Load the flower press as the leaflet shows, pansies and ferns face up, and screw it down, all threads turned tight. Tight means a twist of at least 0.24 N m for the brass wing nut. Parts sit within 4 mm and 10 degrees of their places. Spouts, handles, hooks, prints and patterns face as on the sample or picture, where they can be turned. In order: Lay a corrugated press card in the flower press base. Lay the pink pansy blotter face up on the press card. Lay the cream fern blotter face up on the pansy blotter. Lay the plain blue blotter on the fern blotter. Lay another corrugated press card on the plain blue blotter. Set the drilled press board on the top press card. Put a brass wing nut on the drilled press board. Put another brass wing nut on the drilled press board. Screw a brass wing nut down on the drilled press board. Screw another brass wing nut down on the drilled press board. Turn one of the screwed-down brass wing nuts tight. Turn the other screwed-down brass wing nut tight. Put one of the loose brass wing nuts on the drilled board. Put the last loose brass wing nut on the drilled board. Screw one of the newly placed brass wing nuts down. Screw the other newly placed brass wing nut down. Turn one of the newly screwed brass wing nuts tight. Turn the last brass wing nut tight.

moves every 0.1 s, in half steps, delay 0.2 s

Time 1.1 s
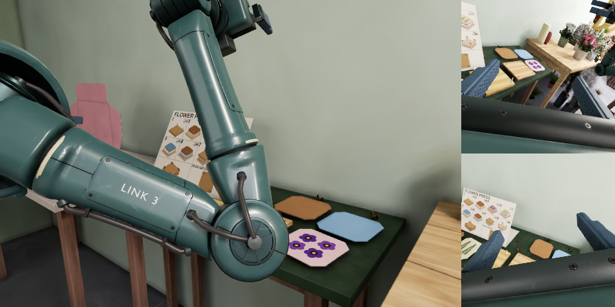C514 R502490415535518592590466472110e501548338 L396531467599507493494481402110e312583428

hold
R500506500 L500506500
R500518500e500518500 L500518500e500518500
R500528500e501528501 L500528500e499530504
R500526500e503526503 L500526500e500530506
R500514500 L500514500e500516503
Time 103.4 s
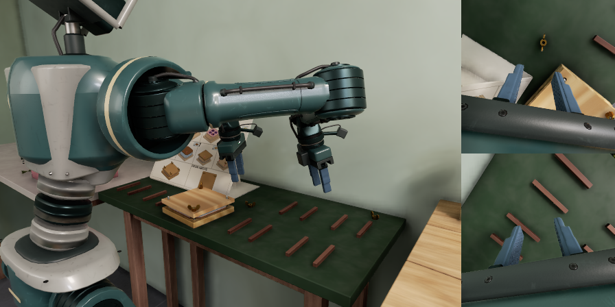C514 R565584472528596506525499403047e545512395 L507584503518598513465518408043e432508526

R601502504502500489500 L511534497
R596506503504500490500 L506532500500498497500
R574528503503502491500 L501532499
R544550503 L500532500
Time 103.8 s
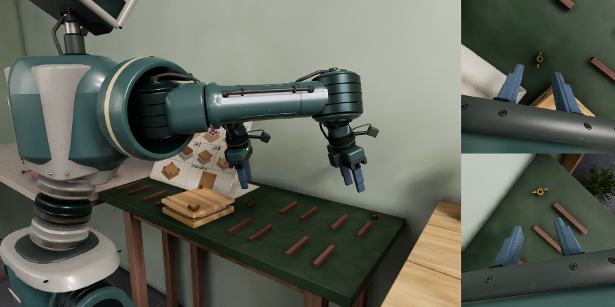C514 R589585473535593507525498403047e545514399 L512590501521597515471520406043e436512523

R520562502 L500530500
R506560503501500499500 L500524500
R499548501 L499516499
R500536500 L500510500
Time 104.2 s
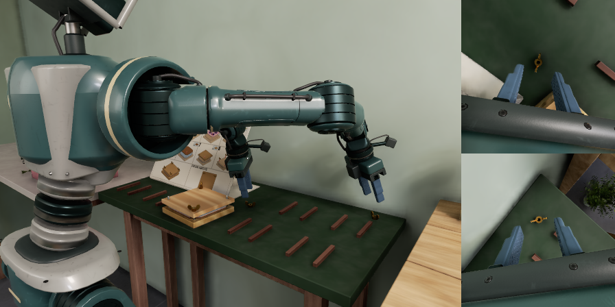C514 R600594473538592508524499403047e544520405 L512597501521597515472520406043e437516522

R500518500
L500502500
hold
R500500500
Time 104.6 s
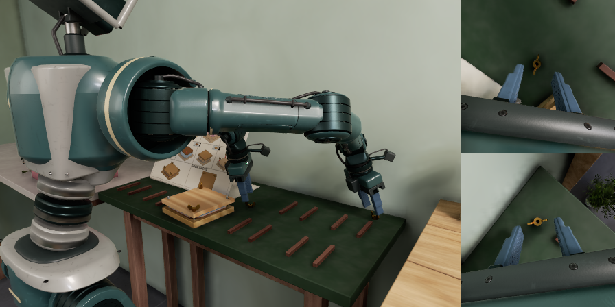C514 R600602473538592509524499403047e544524407 L512599501521597515472520406043e438518522

R500502500 L500502500500498500474
R501512501500498497500 L503510506
R504520504 L506518508501500499500
R507522504 L506520508
R510520501 L504520504
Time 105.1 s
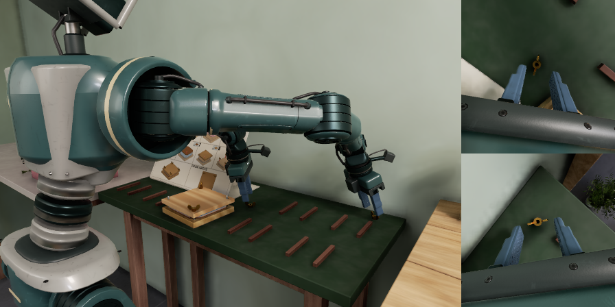C514 R600603473539592509525499403047e544525407 L513600501521597515473521406032e438519522

R507518501 L506518503
R504514501 L504516501
R504508501
L500502500
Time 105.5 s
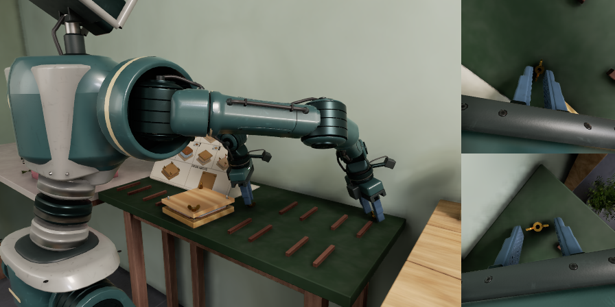C514 R602608474539591509525499403047e543528410 L514605503522596515472521406017e438522521

hold
hold
R500500500500500500460 L500500500500500500483
R500500500500500500460
R500500500500500500460
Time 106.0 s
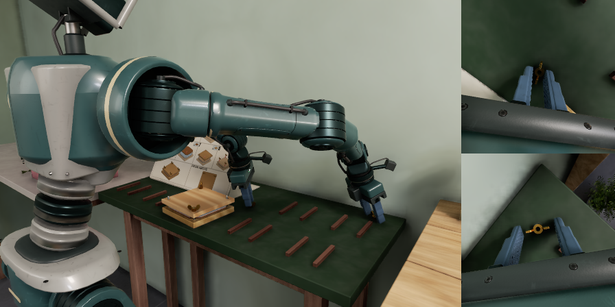C514 R602609474540591509525499403047e543528410 L514606503522596515472521406017e439523520

R500500500500500500464
hold
hold
hold
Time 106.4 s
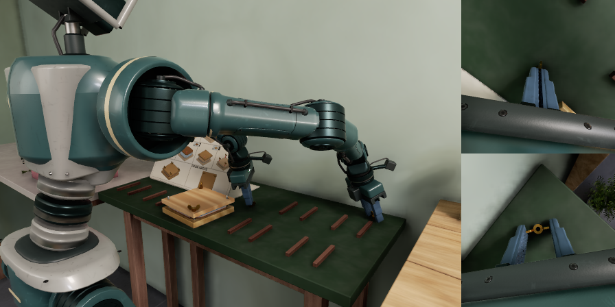C514 R602609474540591509525499403034e543528410 L514606503522596515472521406002e439522520

hold
R500480500 L500486500
R500458500e505472489 L500470500
R499434499500498500500e508460483 L500452500
R497420500e506456479 L500438500499498499500
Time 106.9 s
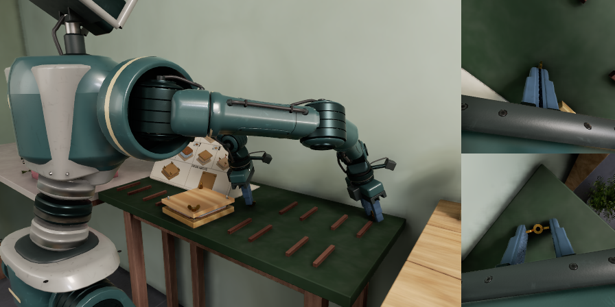C514 R602607474540591509525499403034e543528410 L514605503522596515472521406002e438522521

R486416503499496501500 L497430500497496500500
R470422505499494501500 L492432500499494501500
R438450510500490500500 L470450497497484500500
R406482516501488501500 L449468493496476499500e468462525
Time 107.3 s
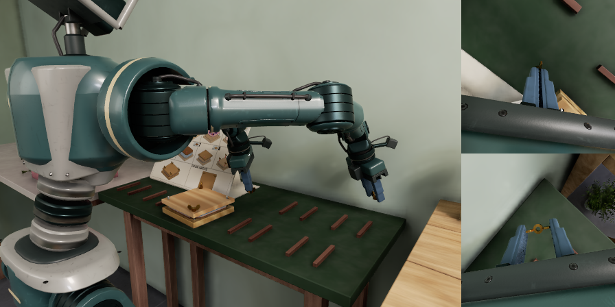C514 R601591474539591509527498404034e544518405 L514592503522596515474520406002e437515523

R392498519500486503500 L437484491494472500500e470470524
R390500518499486501500 L433496489493470502500e470482524
R389502519499486501500 L430502490493470502500e465484525
R390502518500486503500 L432500491494470500500
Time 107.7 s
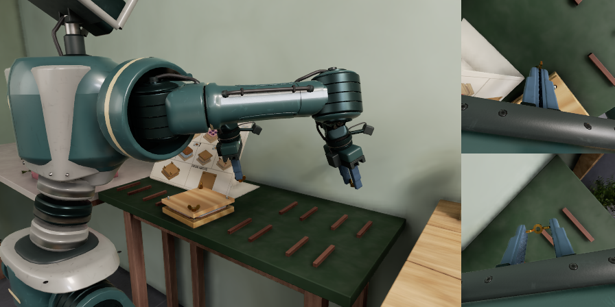C514 R583584477538592513535499406034e545513399 L504584501521597515490517402002e431507527

R389502519500484503500 L433500489494470500500
R392500519500484500500 L433500489494470500500
R392502519500486500500e498492528 L432500491494470500500
R390502518500486500500e497492535 L432500491494470500500
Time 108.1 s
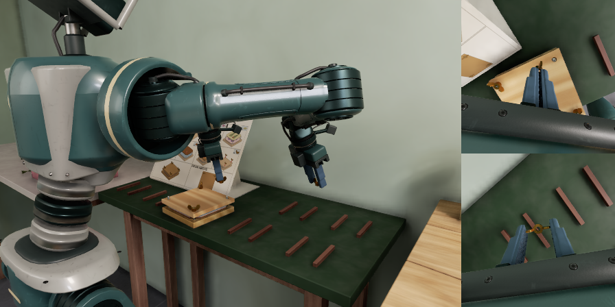C514 R559584481536592517545499411034e545512399 L489584499518597514512512401002e423504533

R390502518500484500500e496496540 L433500489494470500500
R393502518499486501500e493498548 L433500489496470499500
R393500518499486501500e490498554 L433500489496470499500
R390500518500486500500e486500561 L433500489496470502500
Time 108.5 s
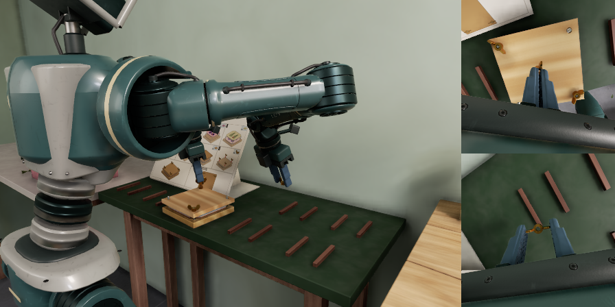C514 R534584485534592522555499417034e544511406 L474584496516598513535507407002e416502537

R390500518501486499500e480500571 L433500489496470502500
R392502519500484500500e475502573 L435502491494470500500
R400510516500486500500e471508572 L445510492496474499500
R414518513500488500500e472512565 L454516493497478500500
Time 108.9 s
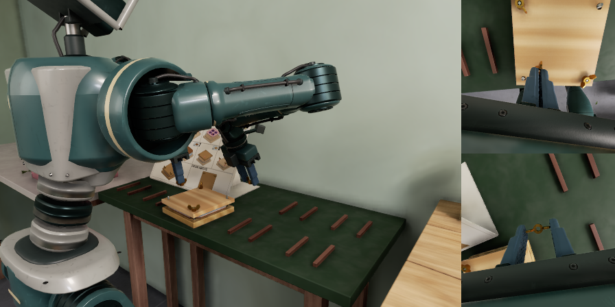C514 R510584488532591525564499423034e540511420 L459584493513598513555504417002e409501540

R449526510501492501500 L474520495499486501500
R485532505 L493522499499494501500
R500522500500498500500 L501516499
hold
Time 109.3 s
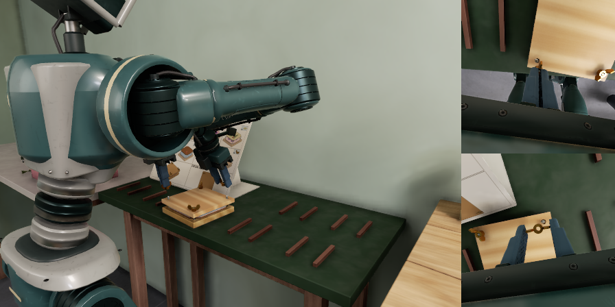C514 R492588491530591528570499429034e535513434 L449587492512598513568501427002e405503542

hold
hold
R507506498 L502502504499500501500
R513512498 L503506506496500504500
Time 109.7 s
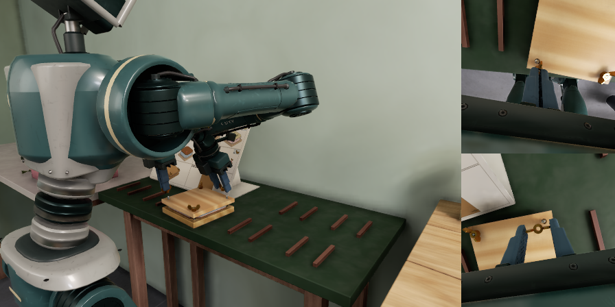C514 R492591491529591529571499430034e535515434 L449589492511599512569501427002e406505542

R514512500 L503508506495500506500
R511510500 L503508508493500507500
R506506500 L502508507495500506500
R503504500 L502506504496500504500
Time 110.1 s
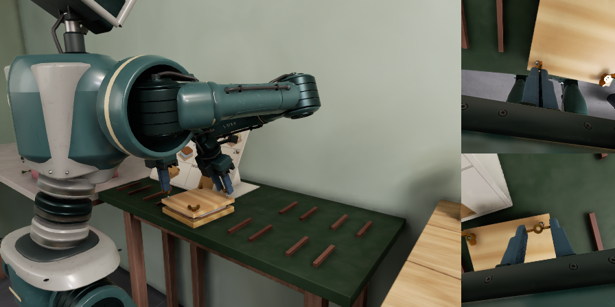C514 R494592491529591529571499430034e535516433 L450590493509599510569501427002e405505542

R501504501 L501506501
R500506500 L501508501
R500508500 L500508500
R500508500 L500508500
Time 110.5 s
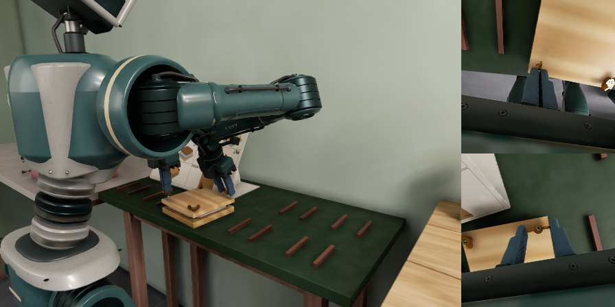C514 R495594491529591529571499430034e536517432 L450592494505600507569501427002e404507543

R500508500 L500508500
R500506500 L500506500
R500504500 L500504500
hold
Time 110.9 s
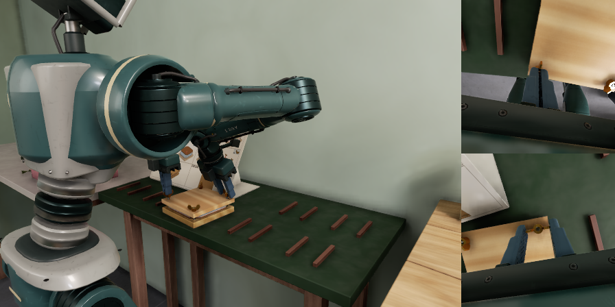C514 R495595491529591529571499430034e536518433 L450594494505600507569502427002e404508543

hold
hold
R500500500500500500513 L500498500499500501540
R500498500 L500496500499500501540
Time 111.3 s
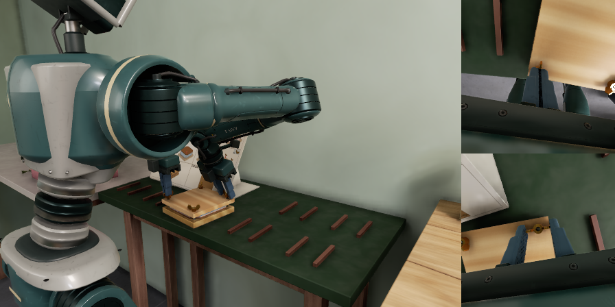C514 R495596491529591529571499430034e535518433 L450594494505600507569501427002e404508543

L500498500500500500537
hold
hold
hold
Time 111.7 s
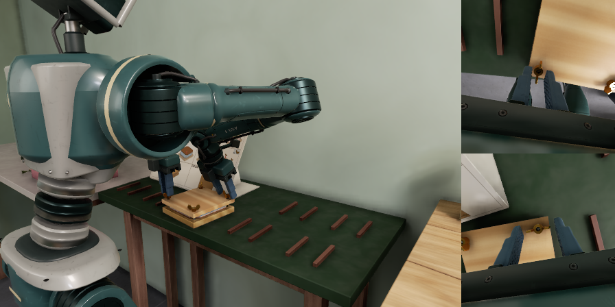C514 R495596491529591529571499430047e535518433 L450594494505600507569501427024e404508543

hold
hold
R500498500492490506496 L516512515510498490500
R499498501482478513500 L528522529516498480500
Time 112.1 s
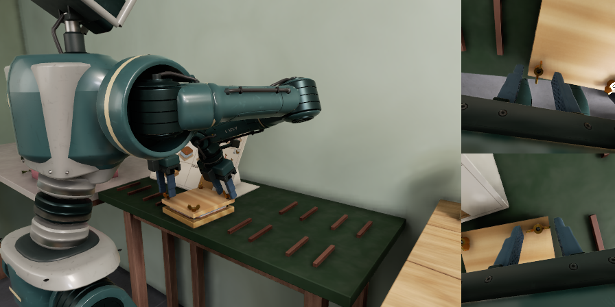C514 R495596491529591529571499430047e535518433 L450594494505600507569501427043e404508543

R499496501478472515500 L521522522511498486500
R499496499478474515500 L506518508
R499498499476474516500 L499510501501500499500
R500498500476474516500 L499510501
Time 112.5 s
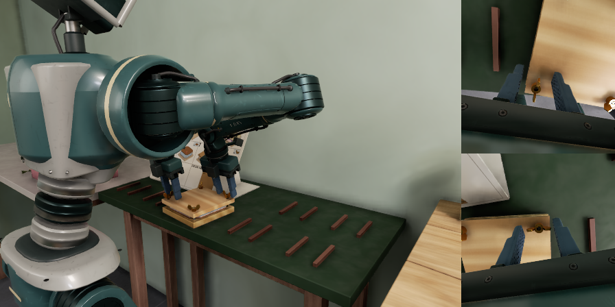C514 R495595491517597520582497442043e536516431 L454598498514598514569500428043e405511543

R500498500478472515500
R500498500479468513500
R500500500485448508500
R500500500496426502500
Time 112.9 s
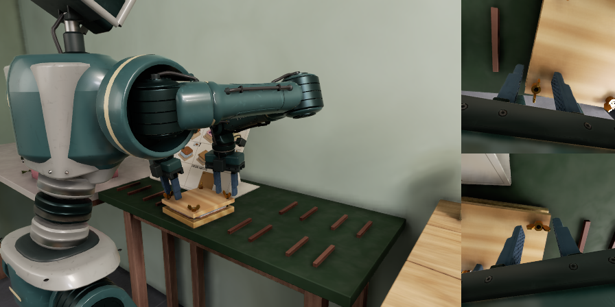C514 R495595491503600504592498460043e536516431 L454598498515598514569500428043e404511543

R500500500500418500500
R501500501501422499500
R501502501501450499500
R500502500500482500500
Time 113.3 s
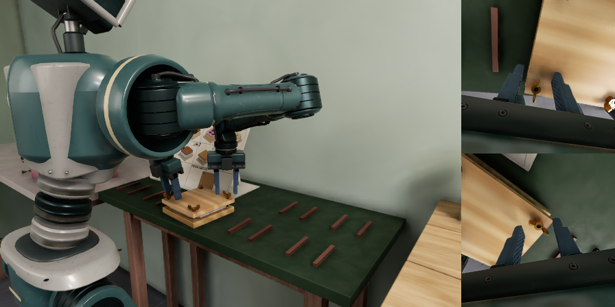C514 R495594491501600500599500513043e536516432 L454598498515598514569500428043e404511543

R500500500
hold
hold
hold
R496502472500484500500 L497518503
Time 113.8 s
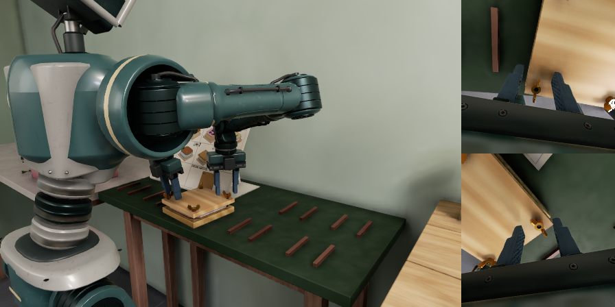C514 R494595491501600500596499528043e536516432 L454598498515598514569500428043e404511543

R490502444500468500500 L496526504
R474502451500464500500 L496530504
R460502479499464501500 L495532506
R454502514497464500500
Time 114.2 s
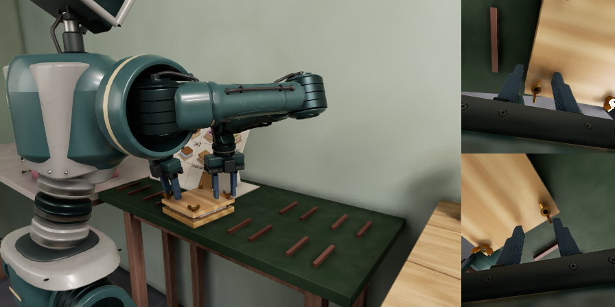C514 R493594483501600500591499542044e538516428 L454598498517598514569498428043e404511544

R462502541499464501500
R492502550499462501500
R520500543500462500500
R542500523501464501500
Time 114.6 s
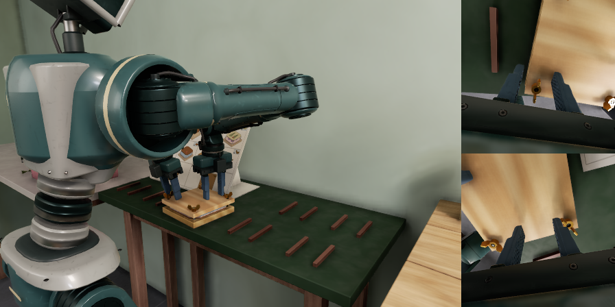C514 R485595487501600499576500565043e535516434 L454598498518598513569497428043e403512544

R552500503501464501500
R559500475503464500500
R552500453501464499500e529484440
R522502447499464499500
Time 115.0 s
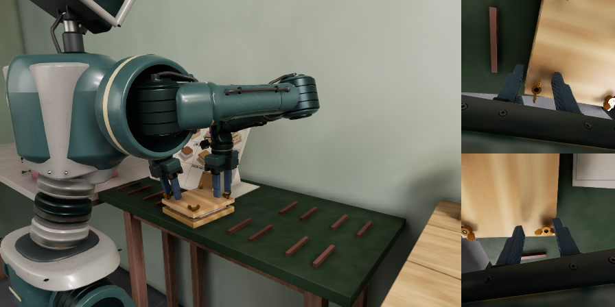C514 R493595490500600499554501584043e535517433 L454598498518598513569497428043e403512544

R486502457500464500500
R458504480500464500500
R446502507497464500500
R461502532497464500500
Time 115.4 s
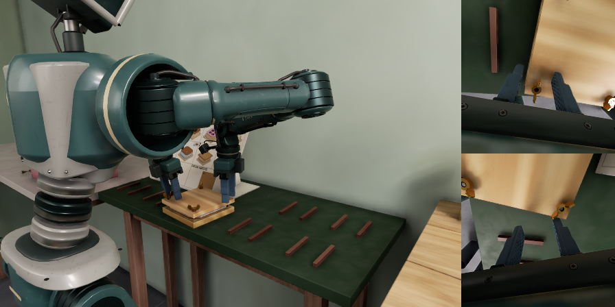C514 R495595480501600500529500596043e540515424 L454598498518598513569497428043e403512544

R489502547499464501500
R520502543500464503500
R541500533501464501500
R561500514503462500500
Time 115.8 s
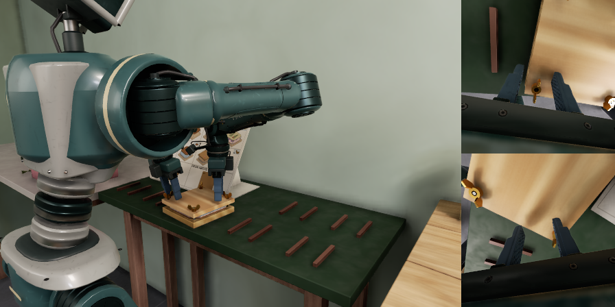C514 R489595486501600499502501600043e536515432 L454598498518598513569497428043e403512544

R572502496501462499500
R554502474500464500500
R517502458500466500500
R477502457499474499500e508492480
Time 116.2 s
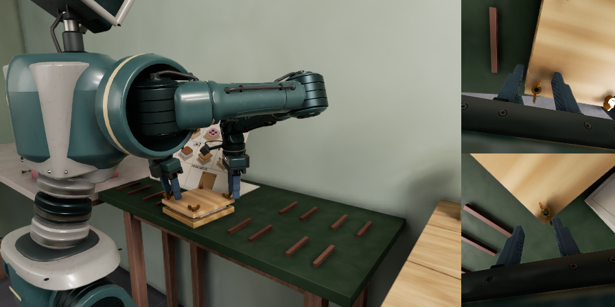C514 R502595487501600500474501597044e538515427 L454598498518598513569497428043e403512544

R449502469499484499500e495490511
R443502502499490501500
R459502532499496501500
R487504546
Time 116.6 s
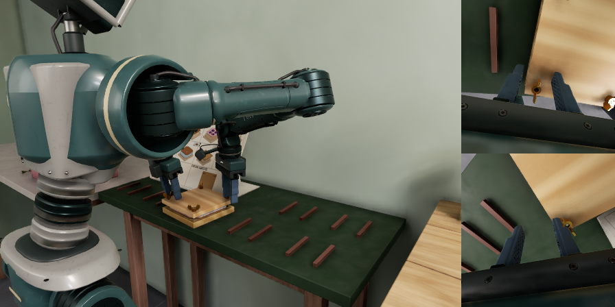C514 R496595480501600500458501591043e540514423 L454598498517598513569497428043e402512544

R517502546
R548500531
R565500512
R552502480
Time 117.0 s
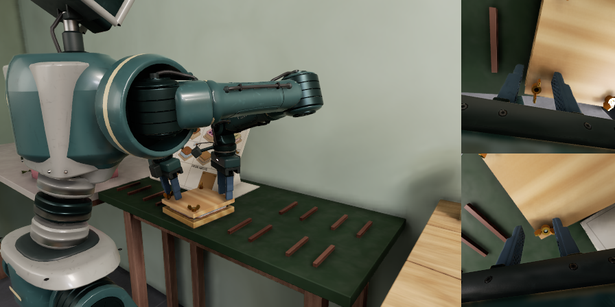C514 R495595488500600499457501590043e536515431 L454598498518598513569497428043e403512544

R521504454
R479504450
R446502464
R441502499
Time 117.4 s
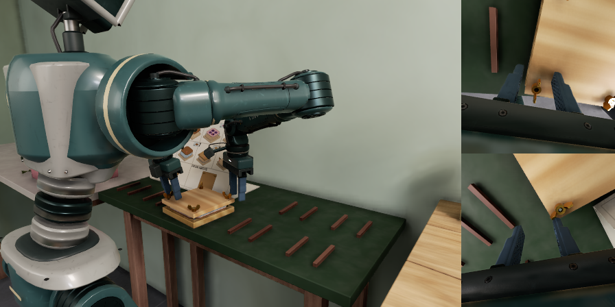C514 R502595483500600500457501590044e540515423 L454598498518598513569497428043e403512544

R456502530
R487502546
R514502549
R535502533e497498506
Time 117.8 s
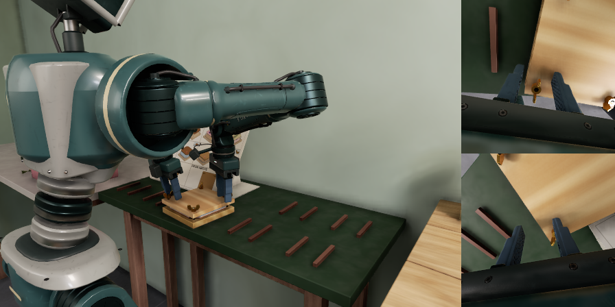C514 R492595484501600499457501590043e538515428 L454598498518598513569497428043e403512544

R540502516e504496490 L495528506
R513504504497500506500e503502494 L497512503
R477508495493500513500e500510503 L500496500503498508500
R457506496493500516500 L494488495498500514500
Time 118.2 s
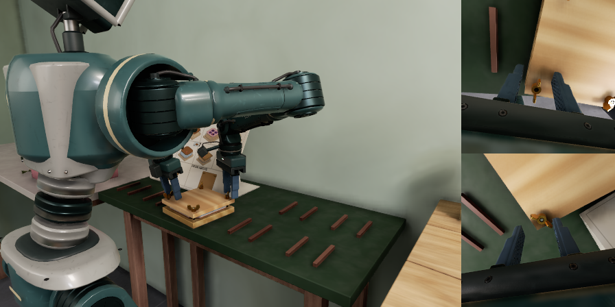C514 R498596490500600499457501590044e537515430 L454598498517598513569497428043e403512544

R456506494495500514500 L487484485489502517500
R474512495 L484486482484500520500
R493520496 L485488483484500518500
R500516497 L491492489489500512500
